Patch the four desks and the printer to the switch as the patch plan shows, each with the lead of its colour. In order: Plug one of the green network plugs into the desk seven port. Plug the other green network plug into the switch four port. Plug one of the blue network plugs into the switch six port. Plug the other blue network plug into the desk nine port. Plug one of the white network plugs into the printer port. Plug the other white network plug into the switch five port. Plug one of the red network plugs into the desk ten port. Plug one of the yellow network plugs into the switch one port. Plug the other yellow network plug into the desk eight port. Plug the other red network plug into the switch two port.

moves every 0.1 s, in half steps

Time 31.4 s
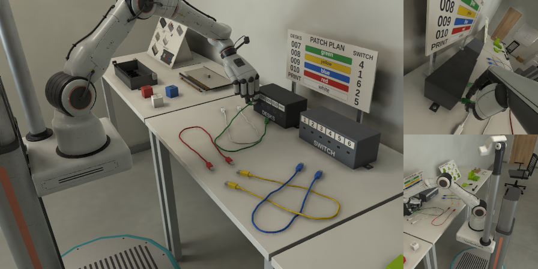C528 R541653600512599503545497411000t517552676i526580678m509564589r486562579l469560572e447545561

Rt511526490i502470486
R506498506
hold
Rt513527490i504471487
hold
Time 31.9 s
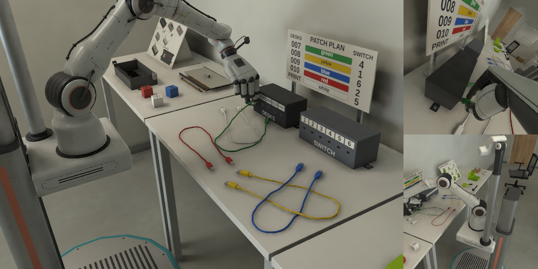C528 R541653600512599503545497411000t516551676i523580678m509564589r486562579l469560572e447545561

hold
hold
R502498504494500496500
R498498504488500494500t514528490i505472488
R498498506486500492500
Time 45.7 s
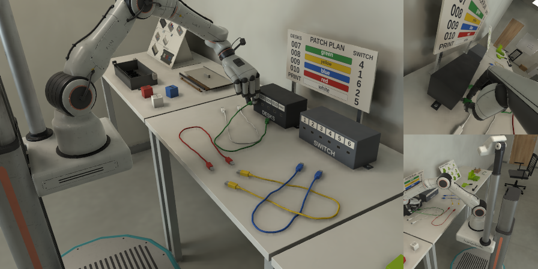C528 R542653601515599497553490416000t520550676i523579678m510564589r486561579l469559572e446545562

R498498502488500492500t511529490i505472488
R500498500500500498500
R504496496514500506500
R506496492520500508500
R506498492520500510500
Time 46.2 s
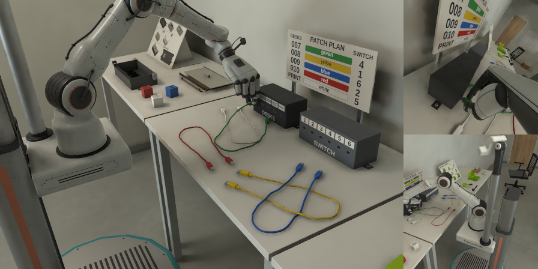C528 R542654601513599503553496415001t521550677i523579678m510564589r486561579l469559572e446544561

R506498492520500510500
R506496494518500508500t508529489
R504496496508500502500
R502496502494500496500
R502498506486500494500
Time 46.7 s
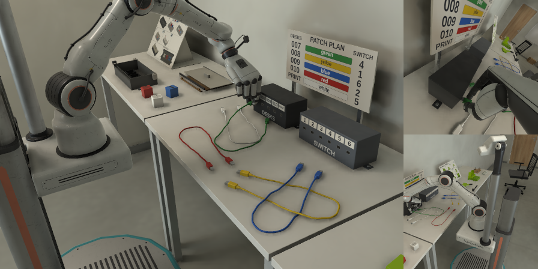C528 R542653600510599508553502415001t521550677i523579678m510564589r486561579l469559572e446541557

R502498506486500492500
hold
hold
hold
hold
R498496504490500494500
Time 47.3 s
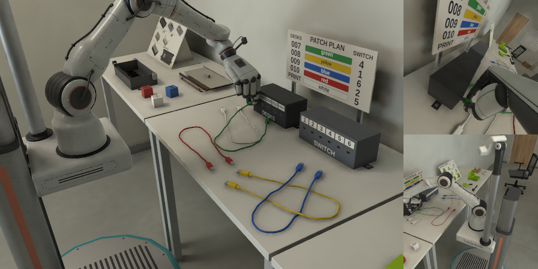C528 R542653600512599504553497415001t520550676i523579678m510564589r486561579l469559572e446543560

R496496506478500488500
R494498508474500486500
R496500508480500488500
R500500500500500498500
R506500492520500510500
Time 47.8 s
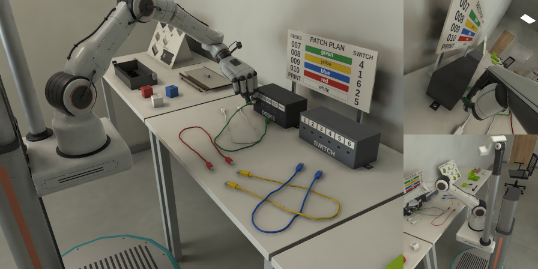C528 R541653601519598490552481417001t521550677i523579678m510564589r486561579l469559572e445548565

R508496488532500516500
R508496488534500516500
R508498488534500516500t507529489i505471487
R508498490532500516500
R504496498512500504500
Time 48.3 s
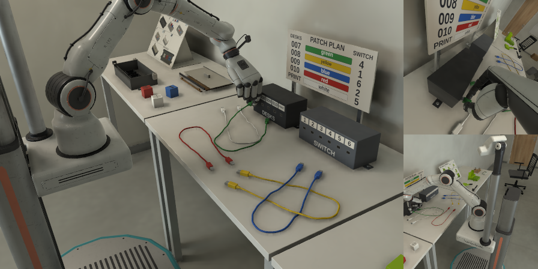C528 R542654600505598518552512416000t521550677i525579678m510564589r486561579l469559572e446539555

R502494506490500494500
R500498512478500488500
R500496512476500488500
R500498510484498492500
R502498506
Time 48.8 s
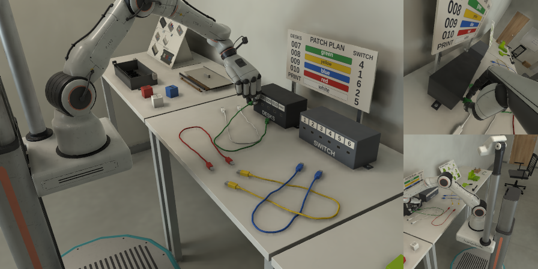C528 R542653600512599503553497415000t520551676i525580678m510564589r486561579l469559572e446543560

hold
R502498504502500498500
R502498504
hold
hold
R498498502
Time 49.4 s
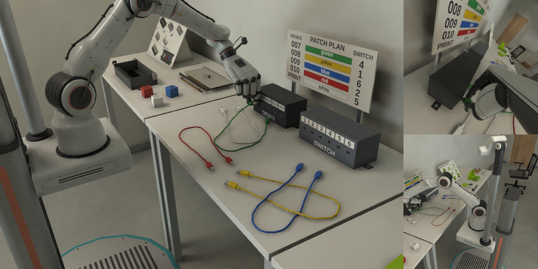C528 R542653600512599503553496415000t520551676i525580678m510564589r486561579l469559572e446543560

R494498498
R490498496
R486498494
R486496492t507521493i502477490m500500499
R488496492t506514496i500484494r499501499
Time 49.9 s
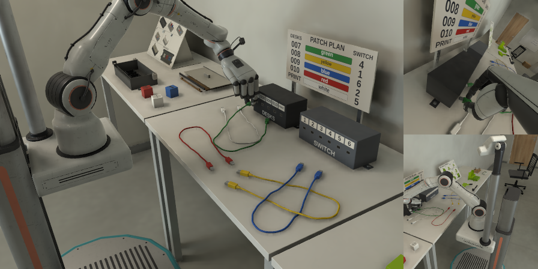C528 R540653600513599504553496415000t522550676i526580678m510564589r486561579l469559572e444541559

R492498494t505512497i499486495
hold
Rt502514496
hold
hold
